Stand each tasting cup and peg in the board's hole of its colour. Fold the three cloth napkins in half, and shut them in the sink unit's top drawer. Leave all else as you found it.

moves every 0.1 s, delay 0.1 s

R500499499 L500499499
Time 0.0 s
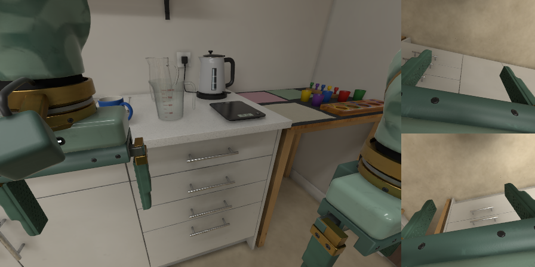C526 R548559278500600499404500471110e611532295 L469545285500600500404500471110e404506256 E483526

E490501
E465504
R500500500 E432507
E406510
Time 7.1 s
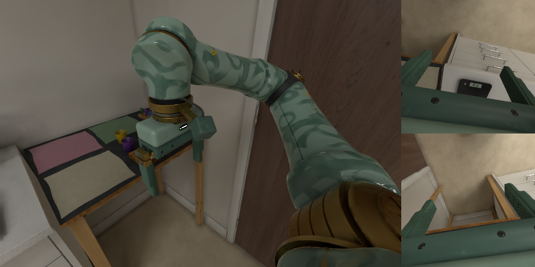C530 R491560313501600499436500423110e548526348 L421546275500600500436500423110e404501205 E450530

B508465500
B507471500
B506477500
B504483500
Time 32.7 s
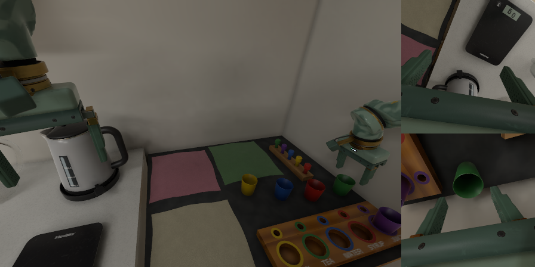C530 R624598355520598505476500597069e616509289 L445546302500600500412500453110e403501243 E472530

R500506501500500500497
R501511501
R501515501
R501517501
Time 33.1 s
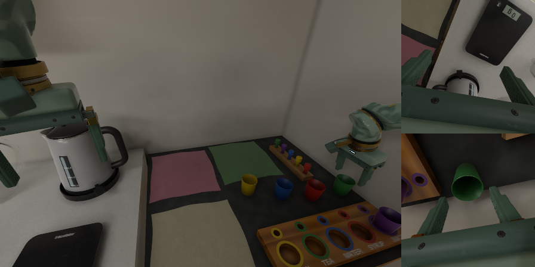C530 R624600355520598505476500597066e617511290 L445546302500600500412500453110e403501243 E472530

R500515500
R500511499
R500506499
hold
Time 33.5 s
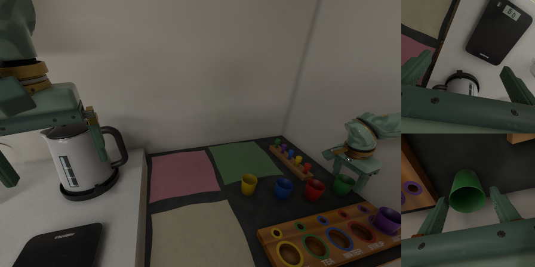C530 R624607355520598505476500597066e617515292 L445546302500600500412500453110e403501243 E472530

hold
R500500500500500500496
hold
R500500499500500500496
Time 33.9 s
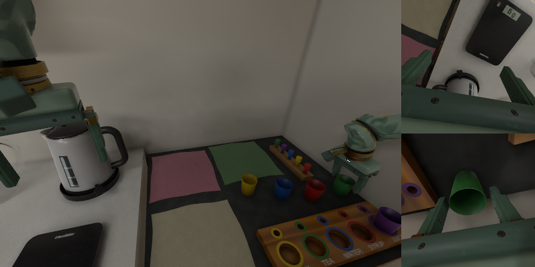C530 R624608355520598505476500597062e618515292 L445546302500600500412500453110e403501243 E472530

hold
R500499500500500500496
hold
R500500500500500500496
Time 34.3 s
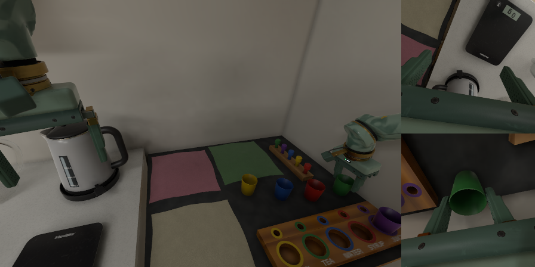C530 R624608355520598505476500597054e618515292 L445546302500600500412500453110e403501243 E472530

hold
R500499499500500500496
hold
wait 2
R500493500500501500500
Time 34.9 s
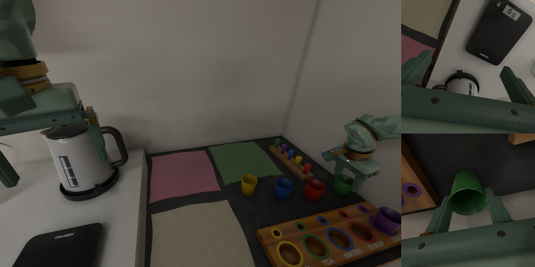C530 R624608355520598505476500597051e617515292 L445546302500600500412500453110e403501243 E472530

R500485500500502500500
R500475499500503500500
R499467498500504500500
R495467495500505500500
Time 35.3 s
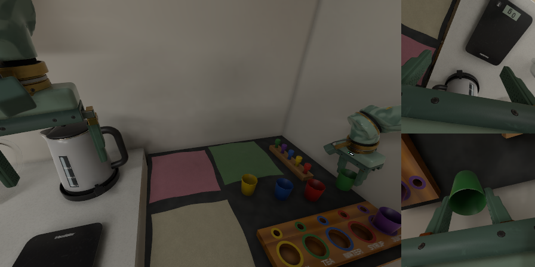C530 R624598355520598504480500598051e616509290 L445546302500600500412500453110e403501243 E472530

R491471491500506500500
R489479489500510501500
R489488488500514501500
R487494486499516500500
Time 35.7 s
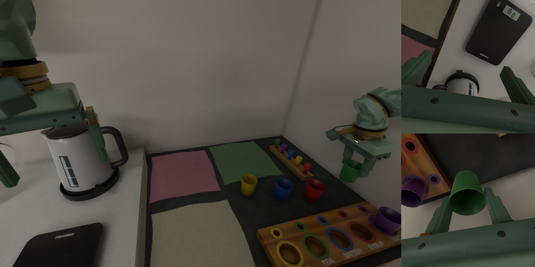C530 R620589351520598502492499600051e614503286 L445546302500600500412500453110e403501243 E472530

R486495485499516500500
R484497484500516500500
R482498483500516500500
R482498482500516501500
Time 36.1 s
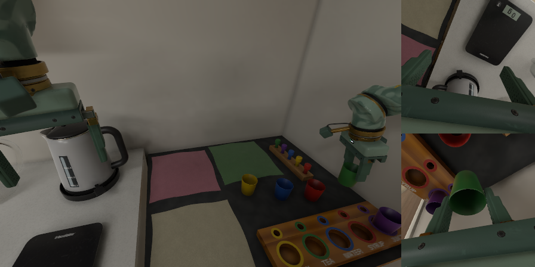C530 R613587343521598496521500598051e611497284 L445546302500600500412500453110e403501243 E472530

R482498482500516501500
R482498482500515500500
R481498482500515500500
R481499482500516501500
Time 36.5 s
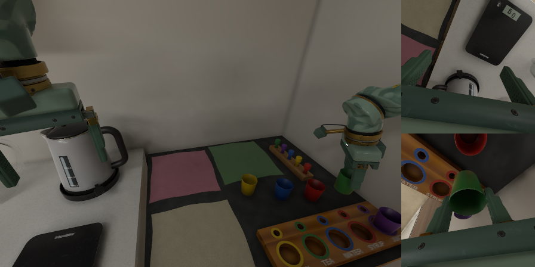C530 R604587335519598491544500590051e609494281 L445546302500600500412500453110e403501243 E472530

R482500483500516501500
R482501483500516501500
R481502482500516500500
R479503479499515500500
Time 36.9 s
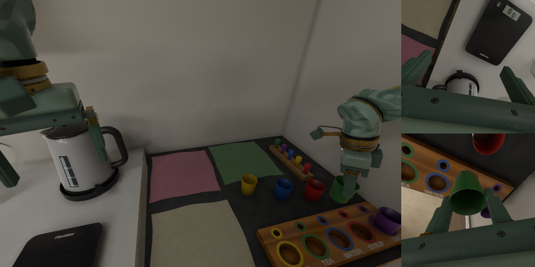C530 R597587329516598488562500578051e609492280 L445546302500600500412500453110e403501243 E472530

R477505477499515501500
R476507477500516501500
R476509477500516501500
R476510477500516501500
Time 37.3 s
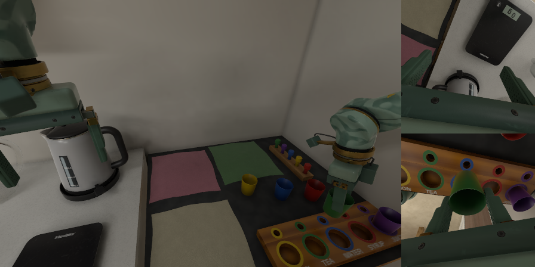C530 R587590319513598484579500561051e608491278 L445546302500600500412500453110e403501243 E472530

R476510477500516501500
R477509478500515500500
R479508480500513500500
R485506485500510501500
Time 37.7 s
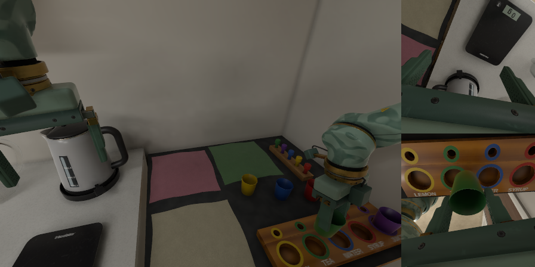C530 R577595309509598481591499541051e608492279 L445546302500600500412500453110e403501243 E472530

R491504491500507501500
R495501496
hold
hold
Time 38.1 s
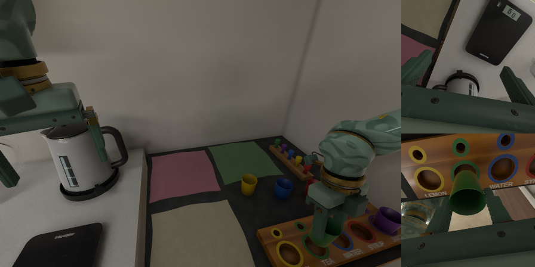C530 R574596305507598481594500533051e608493280 L445546302500600500412500453110e403501243 E472530

hold
R500501499
R500503498
R500504497
R500505497499501500500
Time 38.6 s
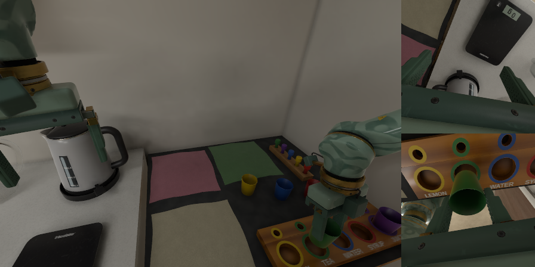C530 R574597305507598481594500533051e609493281 L445546302500600500412500453110e403501243 E472530

R500505498
R500505499
R500504500
R500504500
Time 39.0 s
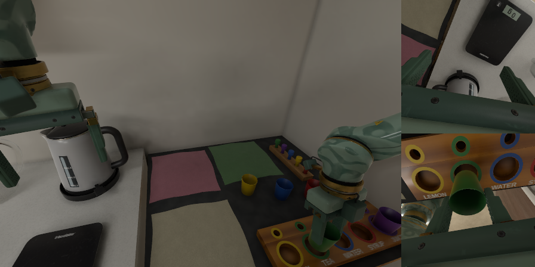C530 R574599304507598480595500532051e609494283 L445546302500600500412500453110e403501243 E472530

R500504499
R500505499
R500505500
R500504500
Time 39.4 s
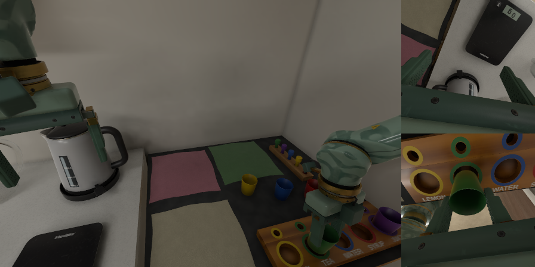C530 R574602304507598480595500532051e609496285 L445546302500600500412500453110e403501243 E472530

R500504500
R500505499
R500504499
R500502499
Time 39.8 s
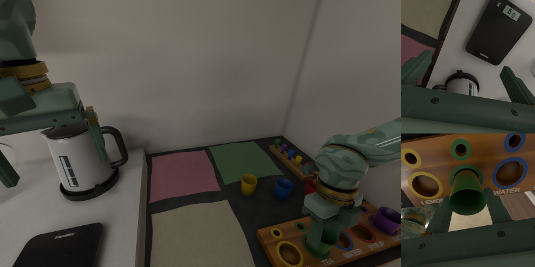C530 R574604304507598480595500532051e609497286 L445546302500600500412500453110e403501243 E472530

R500502500
R500502500
R500502500
hold
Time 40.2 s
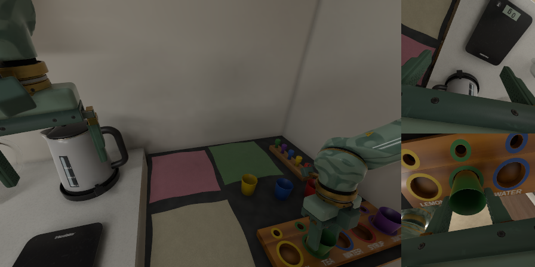C530 R574605304507598480595500532051e609498287 L445546302500600500412500453110e403501243 E472530

R500501499
R500502499
R500502499
R500502500
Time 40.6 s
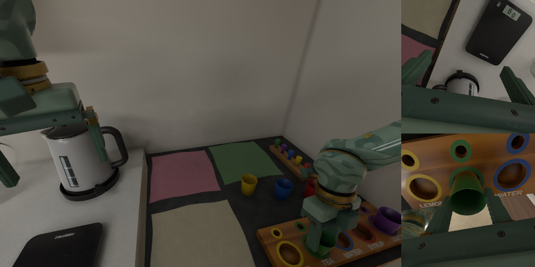C530 R574606304507598480595500532051e610498288 L445546302500600500412500453110e403501243 E472530

R500499500
hold
hold
R500500499
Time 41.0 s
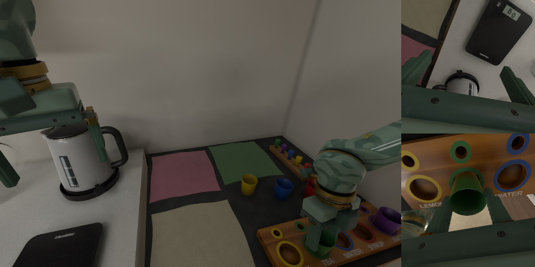C530 R573606304507598480595500532051e610498288 L445546302500600500412500453110e403501243 E472530

hold
hold
R500500499500500500513
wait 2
R500499500
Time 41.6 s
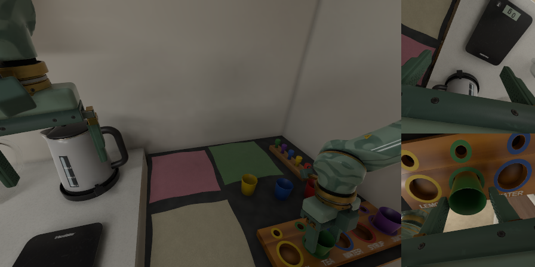C530 R573606304507598480595500532064e610499288 L445546302500600500412500453110e403501243 E472530

hold
hold
R501493500
R501485500500500500503
R500476501
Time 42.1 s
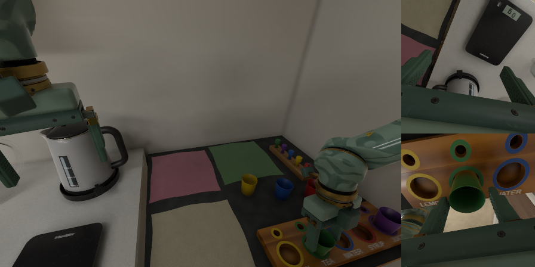C530 R574604304507598480595500532064e609498287 L445546302500600500412500453110e403501243 E472530

R500471503500499500500
R500476510502495501500
R499485518503490502500
R499493524503487502500
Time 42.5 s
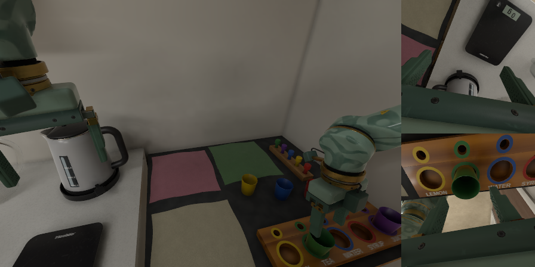C530 R573593308507598483593500538067e609492279 L445546302500600500412500453110e403501243 E472530

R499498528503486502500
R499500529503485503500
R499501529504485503503
R499501529504486503500
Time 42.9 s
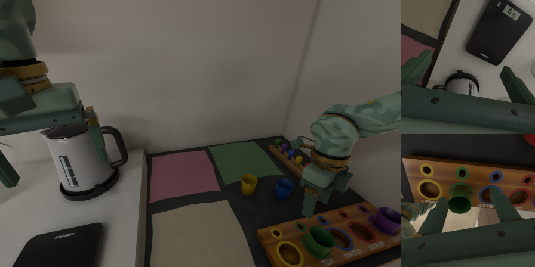C530 R573592320506599488582502557067e609494283 L445546302500600500412500453110e403501243 E472530

R499500528504486503500
R498500529505485503500
R498500529505485502500
R499501527504486502500
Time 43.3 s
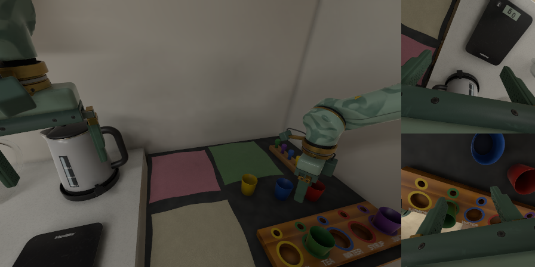C530 R572593333503600495566502575070e609499288 L445546302500600500412500453110e403501243 E472530

R499502526504487503500
R498505525503490502500
R497508522502494501500
R497509516
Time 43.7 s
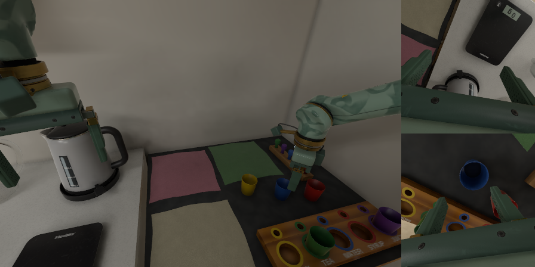C530 R570595346500600500551500586070e609505296 L445546302500600500412500453110e403501243 E472530

R498508510
R499504505
hold
hold
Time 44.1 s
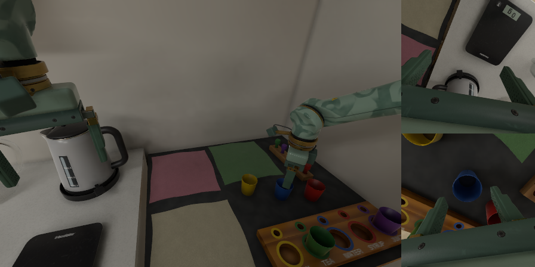C530 R570597349500600500551500586070e608507299 L445546302500600500412500453110e403501243 E472530

hold
R500503500
R500507500500500500497
R499511500
R499515500
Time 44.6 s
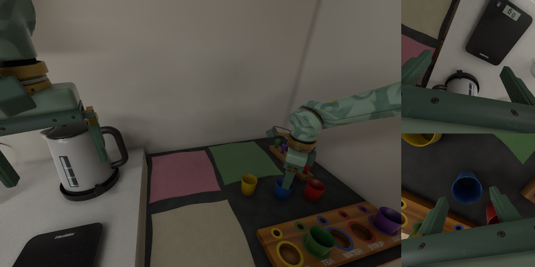C530 R570600349500600500551500586067e608508299 L445546302500600500412500453110e403501243 E472530

R499516500
R500515500
R500511500
R500506500
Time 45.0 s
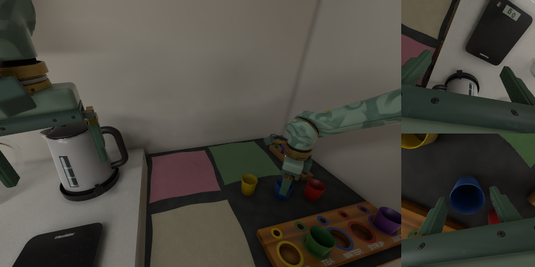C530 R569607349500600500551500586067e608511302 L445546302500600500412500453110e403501243 E472530

R500502500
hold
R500500499
R500500499500500500496
hold
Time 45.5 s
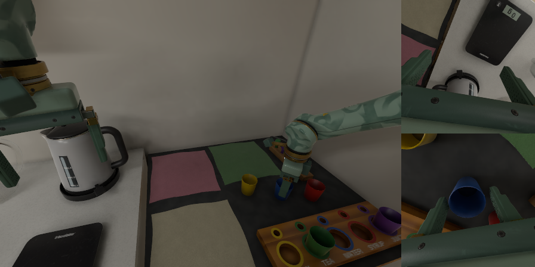C530 R569608349500600500551500586067e608512303 L445546302500600500412500453110e403501243 E472530

R500499500500500500496
hold
R500499499500500500496
hold
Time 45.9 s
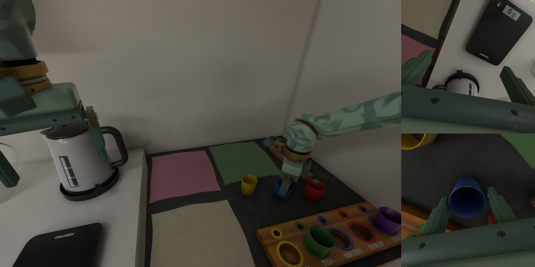C530 R569608349500600500551500586054e608512303 L445546302500600500412500453110e403501243 E472530

R501500500500500500496
hold
R500500500500500500496
hold
hold
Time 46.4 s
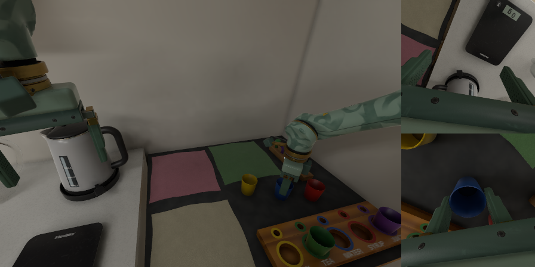C530 R569608349500600500551500586051e608512303 L445546302500600500412500453110e403501243 E472530

hold
R500492499
R500484499
R501474497
R504468493
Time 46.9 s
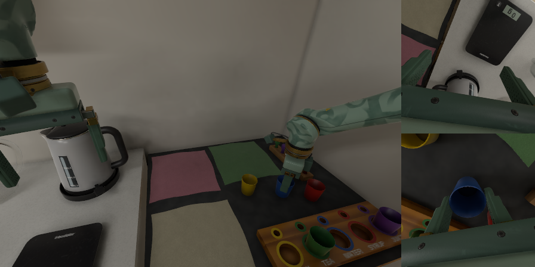C530 R570601349500600500551500586051e608509300 L445546302500600500412500453110e403501243 E472530

R511473485
R518483476
R522493471
R522499469
